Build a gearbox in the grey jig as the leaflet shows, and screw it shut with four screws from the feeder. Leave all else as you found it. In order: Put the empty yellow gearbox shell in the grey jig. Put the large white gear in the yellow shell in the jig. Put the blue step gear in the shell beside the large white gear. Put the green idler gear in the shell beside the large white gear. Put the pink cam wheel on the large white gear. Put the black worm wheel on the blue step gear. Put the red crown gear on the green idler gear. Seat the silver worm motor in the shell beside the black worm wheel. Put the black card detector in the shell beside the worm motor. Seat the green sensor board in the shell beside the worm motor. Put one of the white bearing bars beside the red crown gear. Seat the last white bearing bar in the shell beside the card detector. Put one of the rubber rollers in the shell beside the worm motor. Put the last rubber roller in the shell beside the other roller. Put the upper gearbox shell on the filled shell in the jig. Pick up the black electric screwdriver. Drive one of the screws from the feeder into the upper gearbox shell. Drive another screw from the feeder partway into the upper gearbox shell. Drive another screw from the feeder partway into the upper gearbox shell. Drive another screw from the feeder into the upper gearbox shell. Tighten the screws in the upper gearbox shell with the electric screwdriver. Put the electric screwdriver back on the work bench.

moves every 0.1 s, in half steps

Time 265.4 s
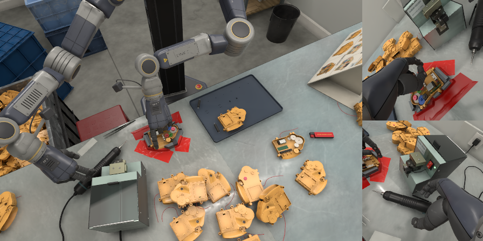C560 R414665306512595528574510433060t515510624i523584625m506585625r490540566l479539560e394630381 L470673341501600502482498598000t533421594i529390621m505460564r490463559l478463555e538621397

L516502539499534502500
L516502537499534502500
L514502531498530500500
L510500522500520500500
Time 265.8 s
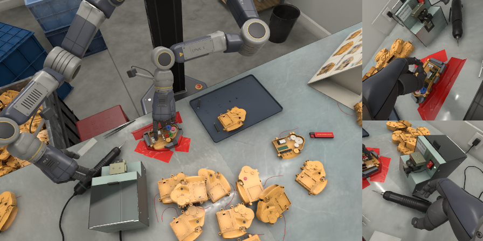C560 R414665306512595528574510433060t515510624i523584625m506585625r490540566l479539560e394630381 L473673349500600500507500600000t533421594i529390621m505460564r490463559l478462554e551624400

L506500515500512502500
L504500509500506502500
L503500503500502500500
hold
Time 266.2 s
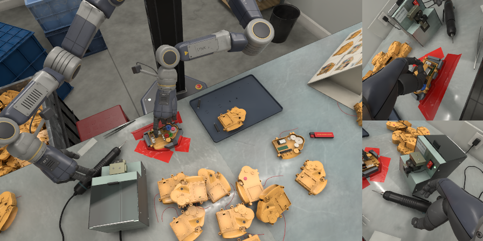C560 R414665306512595528574510433060t515510624i523584625m506585625r490540566l479539560e394630381 L474674351500600500513500599000t533421594i529390621m505460564r490463559l478462554e554625401

hold
L501510504
L501522504e499504502
L501524504
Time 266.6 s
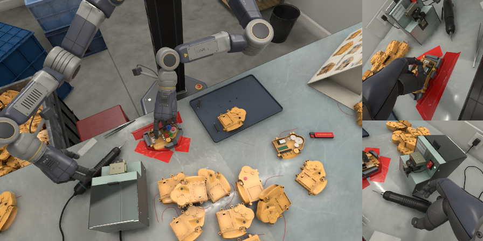C560 R414665306512595528574510433060t515510624i523584625m506585625r490540566l479539560e394630381 L474677351500600500513500599000t533421594i529390621m505460564r490463559l478462554e553625401

L500520502
L499512502
L498502500
L498498500
